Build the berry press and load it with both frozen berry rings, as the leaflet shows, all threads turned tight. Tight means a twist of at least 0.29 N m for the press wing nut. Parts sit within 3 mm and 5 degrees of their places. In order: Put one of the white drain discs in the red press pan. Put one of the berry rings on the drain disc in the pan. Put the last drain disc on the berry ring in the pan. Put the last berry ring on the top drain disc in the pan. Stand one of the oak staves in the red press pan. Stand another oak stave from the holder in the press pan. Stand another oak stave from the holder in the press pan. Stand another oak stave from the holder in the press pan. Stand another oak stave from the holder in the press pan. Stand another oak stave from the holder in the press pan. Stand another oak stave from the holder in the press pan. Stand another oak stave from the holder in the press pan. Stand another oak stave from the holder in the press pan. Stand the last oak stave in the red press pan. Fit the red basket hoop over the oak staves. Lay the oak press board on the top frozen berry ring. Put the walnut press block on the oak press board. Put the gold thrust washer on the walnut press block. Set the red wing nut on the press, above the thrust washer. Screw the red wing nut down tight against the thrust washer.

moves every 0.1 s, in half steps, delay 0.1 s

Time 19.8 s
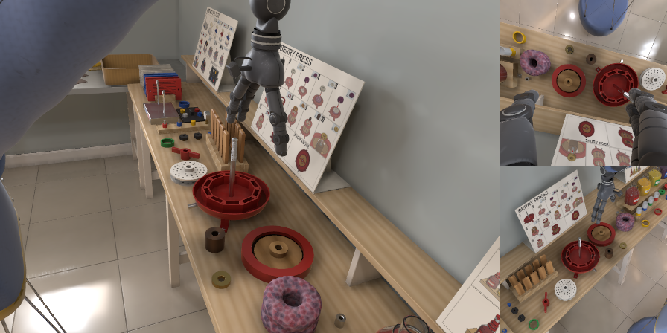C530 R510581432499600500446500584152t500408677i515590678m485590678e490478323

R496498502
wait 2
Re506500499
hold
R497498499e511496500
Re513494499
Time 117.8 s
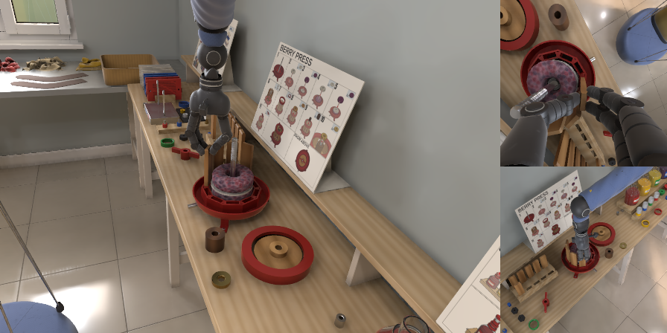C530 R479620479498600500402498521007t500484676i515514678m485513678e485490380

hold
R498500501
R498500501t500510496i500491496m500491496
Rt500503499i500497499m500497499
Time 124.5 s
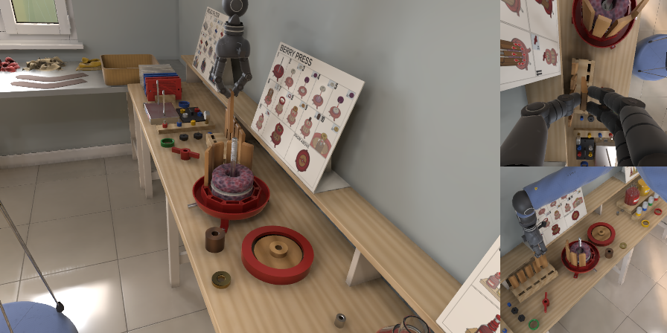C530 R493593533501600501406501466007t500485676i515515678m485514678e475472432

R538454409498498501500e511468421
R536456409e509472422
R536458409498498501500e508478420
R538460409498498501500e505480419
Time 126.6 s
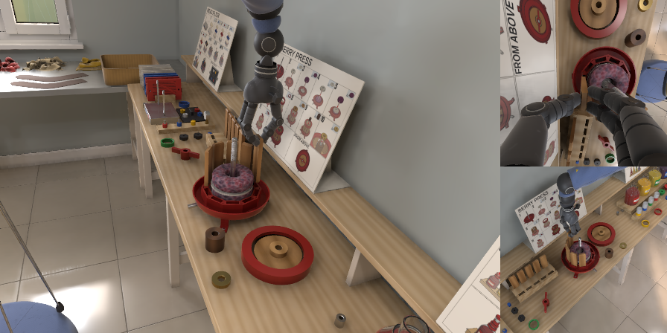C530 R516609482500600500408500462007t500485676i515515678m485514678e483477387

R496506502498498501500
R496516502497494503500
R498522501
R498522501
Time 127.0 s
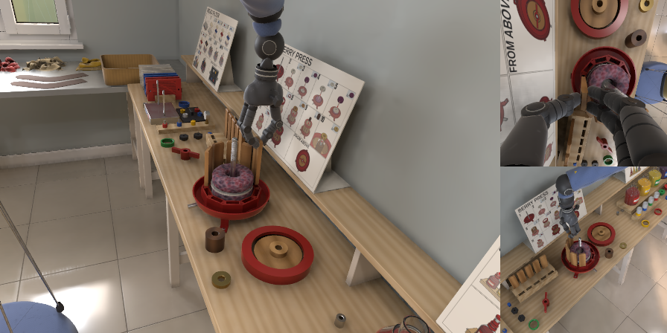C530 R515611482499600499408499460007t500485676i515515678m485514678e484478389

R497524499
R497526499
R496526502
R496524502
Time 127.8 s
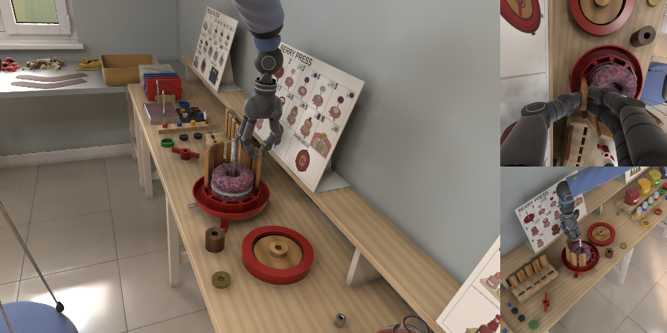C530 R516621482499600499409498459007t500485676i515515678m485514678e484483391

Rt500510496i500492497m500492497
R498498501t500503499i500497499m500497499
Rt500499500i500501500m500501500
R496494502t500498500i500502500m500502500
R494472501t500497500i500503500m500503500
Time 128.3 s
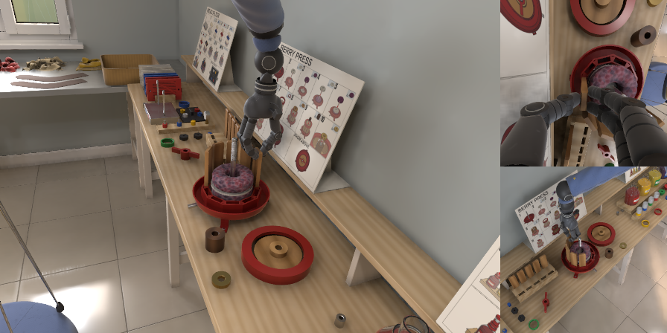C530 R516621482499600499409498459009t500484676i515516678m485515678e484483391

R492446506t500496500i500504500m500504500
R481428526501502497500t500494500i500506500m500506500
R467430550502504495500i500504500
R454454573502504495500
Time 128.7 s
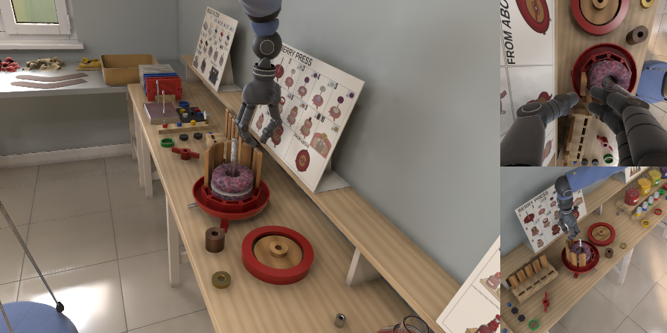C530 R513610486500600500408500460019t500478676i515521678m485520678e483478390

R446482590500504496500
R444508591500506496500t500499500m500501500e496512580
R444518591502506495500e495516581
R445524588e494524579
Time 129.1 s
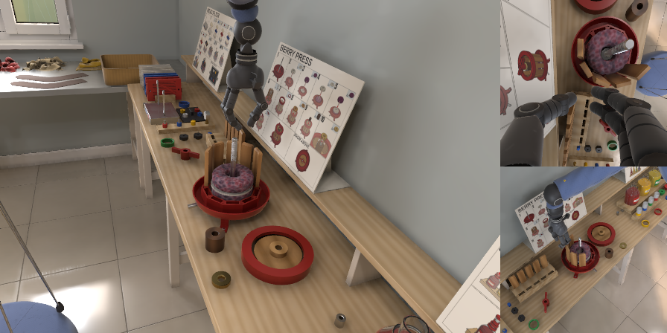C530 R503608504504600500407504464023t500476676i515522678m485522678e482476403

R444530586503502497500e492532580
R446534585503504497500e489534579
R444538586503504497500
R448542585502502495500
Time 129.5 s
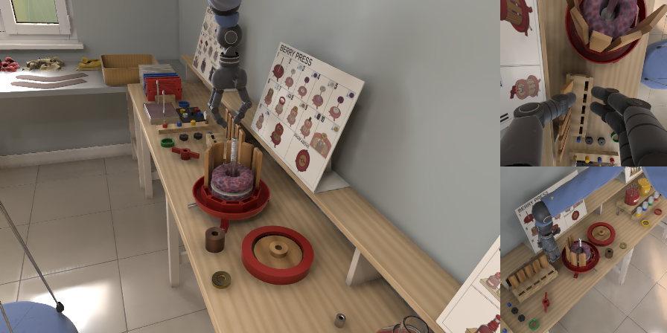C530 R491615522506600501406506466024t500476677i515522678m485522678e480481420

R450548579502502495500
R452558574502504495500
R454568569505504496500
R465576553504504494500e479562562
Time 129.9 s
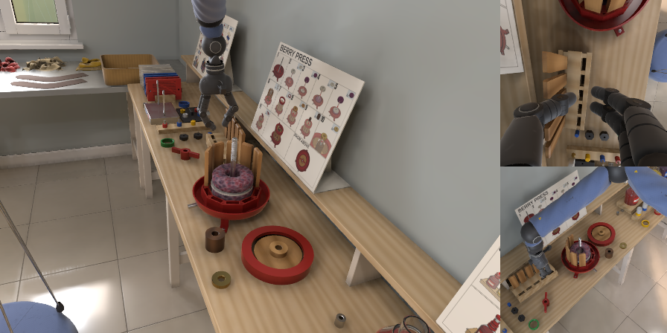C530 R482625538508600502406508468024t500476677i515522678m485523678e476491438

R471584539502504495500e482560552
R484572523503502497500e489552534
R492552508
R498524501
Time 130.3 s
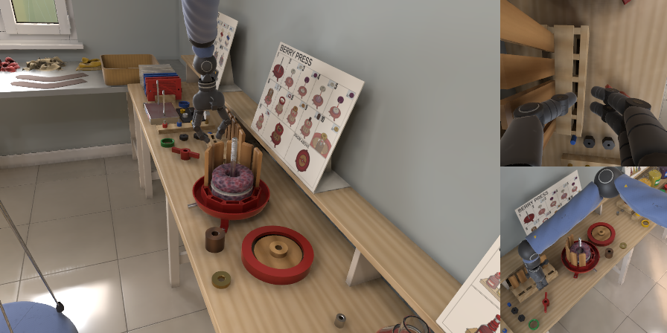C530 R477644547511599503405511471024t500476677i515522678m485523678e472502449

hold
hold
R497498499
hold
hold
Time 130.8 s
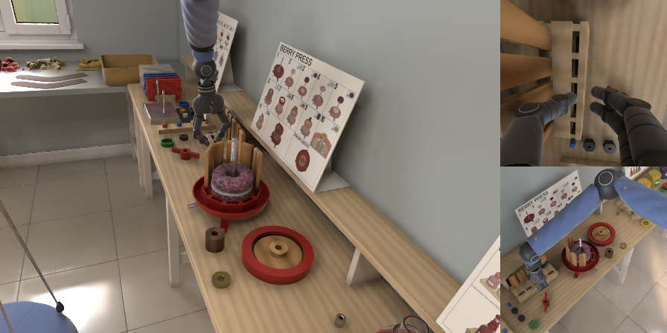C530 R477646547511599504405512471024t500476677i515522678m485523678e472505450

hold
R500518500
R500538500
R496540500
R493524499
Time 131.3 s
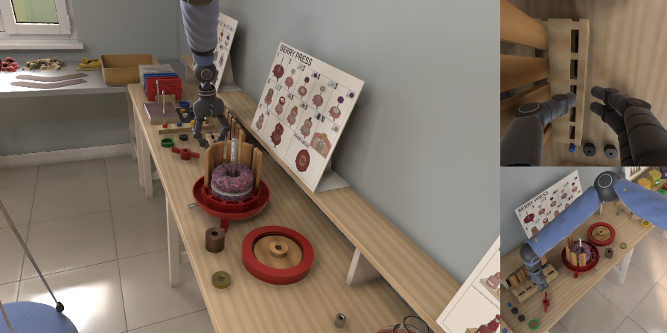C530 R477650547511599503405512471024t500476677i515522678m485523678e472508450

R483512497
R474502492
R469502490
R467504490t500506499
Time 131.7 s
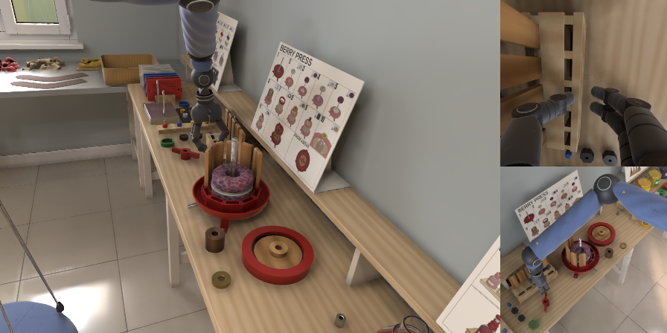C530 R475653547512599504405513471027t500472677i515522678m485523678e472510450

R471506493t500506499
R471506493t500510498
R478506495t500511498
Rt500513497
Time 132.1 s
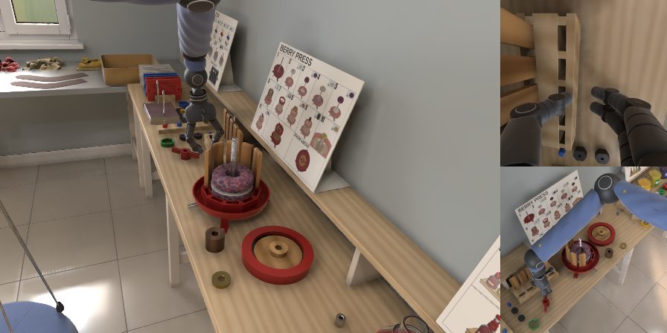C530 R470653545513599504405514471031t500469678i515522678m485523678e472510449

Rt500513497
Rt500514497
Rt500514497
Rt500514496
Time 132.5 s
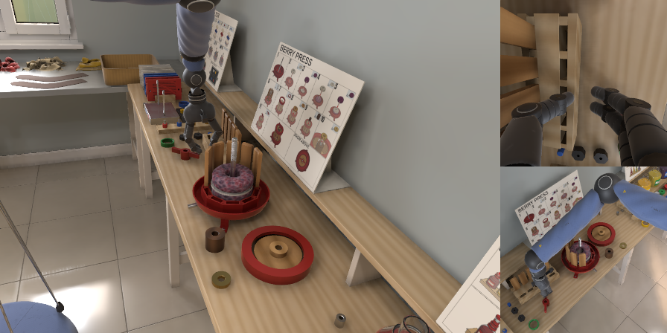C530 R470653545513599504405514471028t500472678i515522678m485523678e472510449

hold
Rt500512496
hold
R488504497t500510497
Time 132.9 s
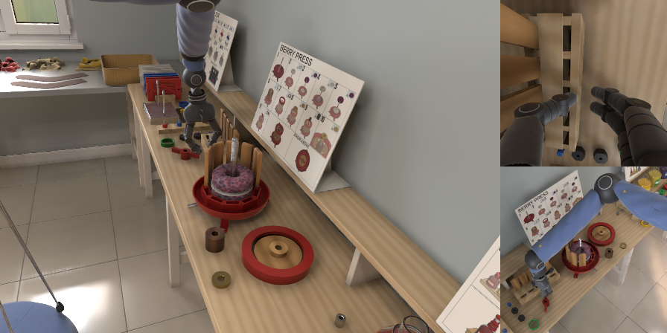C530 R470653545513599504405513471023t500477676i515522678m485523678e472510449

R482504495
R480504496t500509498
R485504496
Rt500507498
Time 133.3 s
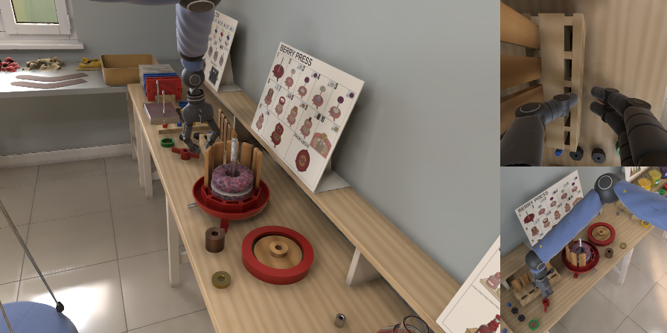C530 R468653544513599504405513471021t500479676i515522678m485523678e472510449

Rt500506498
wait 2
R491482500t500505498
R493456499t500505499e502472499
R501426497499500503500t500502499e506452489
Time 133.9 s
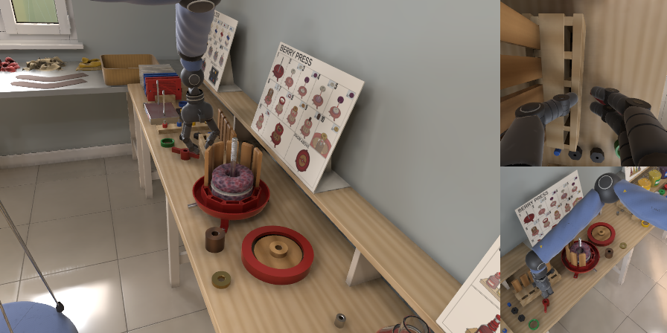C530 R467652544512599504405513471020t500480676i515522678m485523678e472509449

R508410494498500505500t500495501e510446478
R522406486496500506500t500494502e510448474
R535408480496500506500e510446469
R547424473497500508500t500497501e512454462
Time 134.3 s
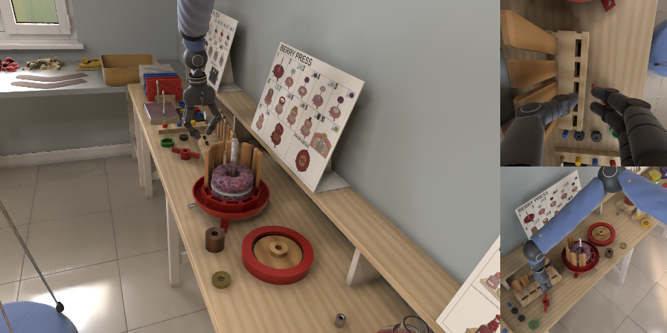C530 R470634542510599503405510471021t500479676i515522678m485523678e474497444

R556430468499500507500e514464457
R564438463498502505500e513468455
R569446458496502506500
R571458457496500506500
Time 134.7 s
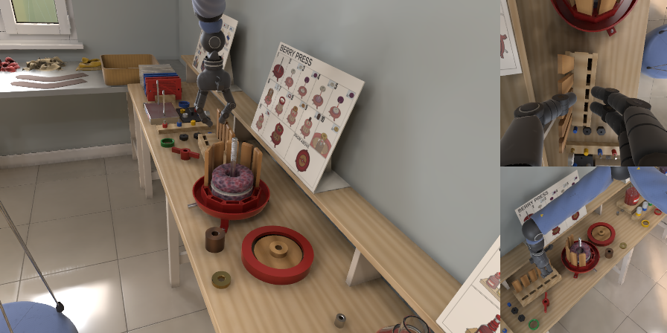C530 R482620535505600502404505471024t500476677i515522678m485523678e477487434

R567472459496500506500
R542498472498500505500
R517520488
R501520497
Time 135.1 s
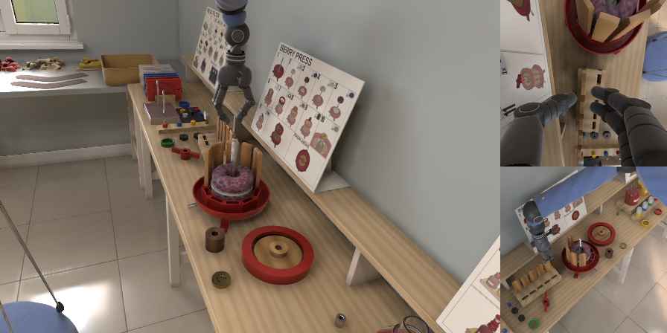C530 R495614527500600500404500471024t500476677i515522678m485523678e479485427

hold
R496498502
hold
hold
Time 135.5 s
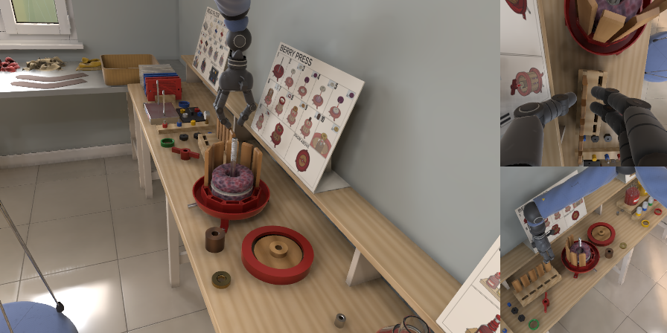C530 R496617527500600500404500471024t500476677i515522678m485523678e479487427

R495520498
R492542497
R492548497
R496538500e498526516
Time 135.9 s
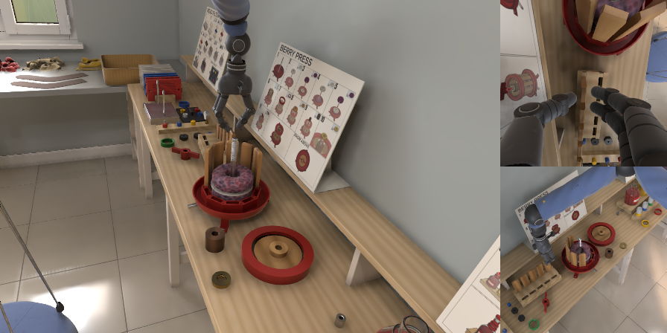C530 R495622526500600500404500471024t500476677i515522678m485523678e480490428

R496522500
hold
hold
hold
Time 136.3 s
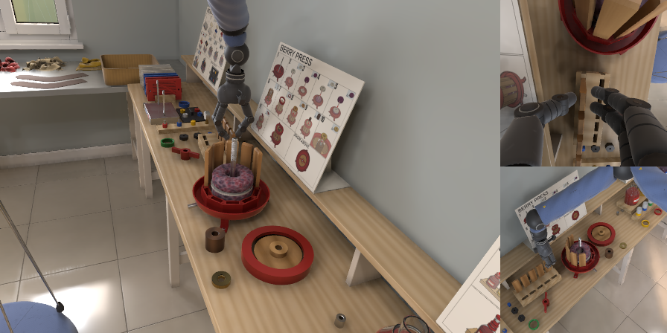C530 R495628526500600500404500471024t500476677i515522678m485523678e480493429

hold
hold
Rt500505500i500496500m500495500
hold
Rt500505500i500496500m500495500
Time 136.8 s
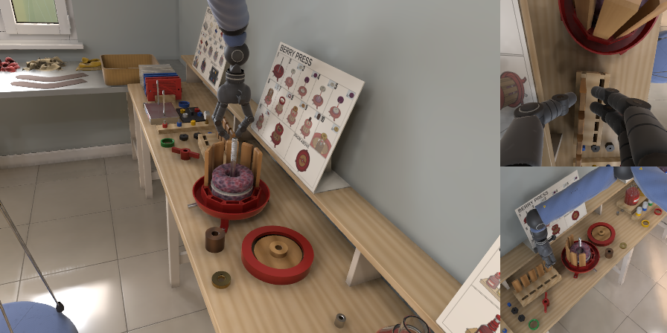C530 R495628526500600500404500471023t500477677i515521678m485522678e480493429

Rt500505500i500496500m500495500
Rt500505500i500496500m500495500
Rt500505500i500496500m500495500
Rt500501500i500496500m500499500
